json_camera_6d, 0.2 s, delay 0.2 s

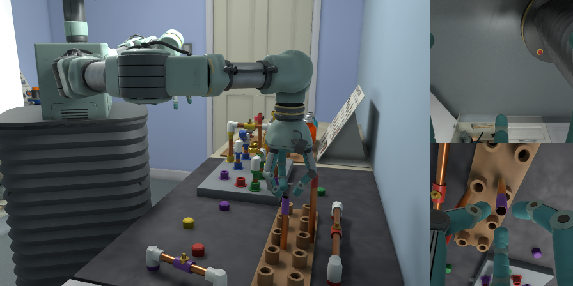R 150 96 796, 1 97 25, -90 -10 43, 27, tips 0 -22 146, 19 11 146, -19 11 146. L -166 -162 1524, 0 97 25, 21 25 -95, 142, tips 0 82 147, 71 -41 147, -71 -41 147. Base. Camera 441, 0 -97 -25
{"right": {"position": [0.150, 0.096, 0.796], "rotation": [-0.443, 0.227, -0.867, -0.897, -0.105, 0.430], "gripper": 0.027, "thumb": [0.000, -0.022, 0.146], "index": [0.019, 0.011, 0.146], "middle": [-0.019, 0.011, 0.146]}, "left": {"position": [-0.166, -0.162, 1.524], "rotation": [0.978, -0.055, 0.202, 0.209, 0.246, -0.947], "gripper": 0.142, "thumb": [0.000, 0.082, 0.147], "index": [0.071, -0.041, 0.147], "middle": [-0.071, -0.041, 0.147]}, "base": [0.000, 0.000, 0.000]}

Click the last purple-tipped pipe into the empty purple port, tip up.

{"right": {"position": [0.151, 0.122, 0.803], "rotation": [-0.443, 0.227, -0.867, -0.897, -0.105, 0.430], "gripper": 0.019, "thumb": [0.000, -0.015, 0.146], "index": [0.013, 0.007, 0.146], "middle": [-0.015, 0.009, 0.146]}, "left": {"position": [-0.166, -0.162, 1.524], "rotation": [0.978, -0.055, 0.202, 0.209, 0.245, -0.947], "gripper": 0.142, "thumb": [0.000, 0.082, 0.147], "index": [0.071, -0.041, 0.147], "middle": [-0.071, -0.041, 0.147]}, "base": [0.000, 0.000, 0.000]}
